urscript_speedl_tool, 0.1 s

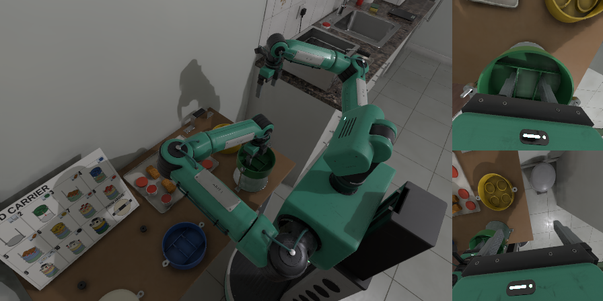R 239 723 947, -1 100 0, 65 0 76, 110. L 190 902 685, 0 100 0, 68 0 74, 48. Base. Camera 1034, 6 78 63, 100 -8 0

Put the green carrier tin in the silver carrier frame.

speedl(in_tool([0.000, 0.000, 0.000, 0.00, 0.00, 0.00]), a=5) # right
rq_move(0) # right
speedl(in_tool([0.007, 0.000, 0.149, 0.00, 0.00, 0.00]), a=5) # left
rq_move(166) # left
set_base([0.000, 0.000, 0.00])
